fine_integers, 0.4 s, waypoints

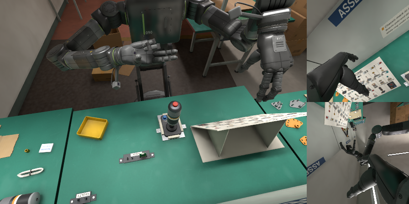R 504 -70 474, 72 39 58, -29 92 -27, 96, tips 15 -12 123, 24 105 124, 6 106 125, -10 40 66, -21 39 60. L 593 204 403, 0 0 -100, -100 0 0, 96, tips 15 12 123, 24 -105 124, 6 -106 125, -10 -40 66, -21 -39 60. Base. Camera 854 -130 734, -59 7 -81, 16 99 -2
50397,-7035,47358,-3853,8766,1522,9600,1505,-1229,12299,2371,10539,12434,608,10630,12534,-1014,3985,6632,-2141,3883,5966,59268,20391,40312,22212,-22196,0,9600,1506,1229,12299,2393,-10537,12436,596,-10616,12531,-1016,-4008,6643,-2141,-3881,5966,0,0,0

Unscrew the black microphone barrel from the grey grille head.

54664,-13311,45129,1507,13706,1827,9600,1492,-1200,12307,2376,10543,12432,543,10631,12533,-1020,3999,6619,-2124,3846,6087,59276,20370,40308,22209,-22202,-41,9600,1502,1197,12309,2356,-10553,12429,552,-10618,12530,-1022,-4022,6629,-2124,-3847,6086,-38,46,0
